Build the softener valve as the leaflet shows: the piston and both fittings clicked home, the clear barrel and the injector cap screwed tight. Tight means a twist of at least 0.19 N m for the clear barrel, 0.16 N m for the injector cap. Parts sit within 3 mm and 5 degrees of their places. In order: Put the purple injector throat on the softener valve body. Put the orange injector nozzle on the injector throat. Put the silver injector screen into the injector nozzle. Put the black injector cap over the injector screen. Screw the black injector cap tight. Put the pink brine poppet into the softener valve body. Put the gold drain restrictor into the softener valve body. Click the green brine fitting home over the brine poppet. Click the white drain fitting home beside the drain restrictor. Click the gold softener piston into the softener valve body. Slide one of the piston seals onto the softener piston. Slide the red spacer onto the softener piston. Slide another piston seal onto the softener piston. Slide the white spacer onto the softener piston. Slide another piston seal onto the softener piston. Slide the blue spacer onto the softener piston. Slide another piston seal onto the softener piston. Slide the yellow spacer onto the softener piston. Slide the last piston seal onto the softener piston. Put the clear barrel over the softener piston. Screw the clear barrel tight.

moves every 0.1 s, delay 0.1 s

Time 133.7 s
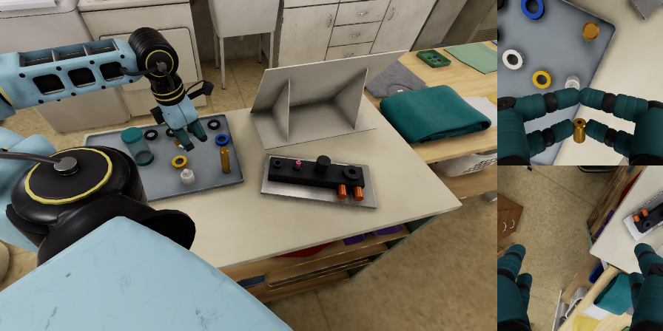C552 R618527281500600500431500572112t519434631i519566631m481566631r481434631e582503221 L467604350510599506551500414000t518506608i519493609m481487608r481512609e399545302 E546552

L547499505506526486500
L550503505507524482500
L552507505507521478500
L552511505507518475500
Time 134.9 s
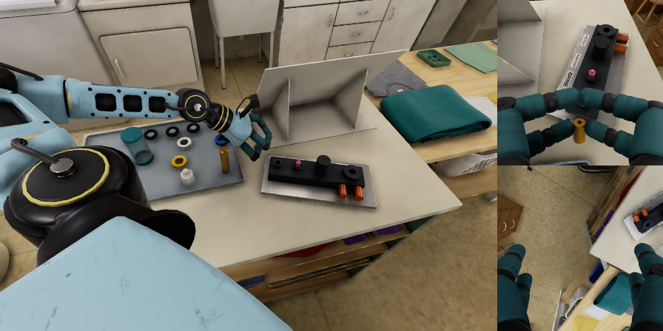C552 R618526281500600500431500572112t519434631i519566631m481566631r481434631e582503221 L514613356581556516519500402000t518506608i519493609m481487608r481512609e407551315 E546552

L515503499508480476500e511500515
L513502498508478477500e517502520
L511502498509477479500
L509503499509476480500
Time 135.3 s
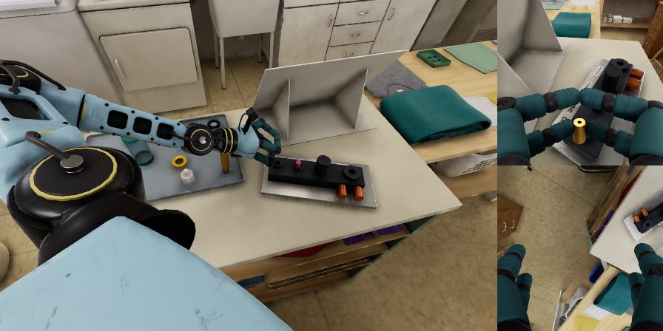C552 R618526281500600500431500572112t519434631i519566631m481566631r481434631e582503221 L520613357587531539541501409000t518506608i519493609m481487608r481512609e411552321 E546552

L508505498510477482500
L507507498510479484500
L505513498509484488500
L503516498506489492500
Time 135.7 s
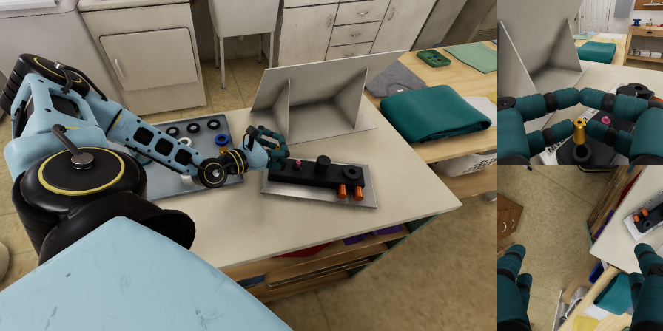C552 R618526281500600500431500572112t519434631i519566631m481566631r481434631e581503221 L523615357579510560561500420000t518506608i519493609m481487608r481512609e422558330 E546552

L501514497503494495500
hold
L500502498
hold
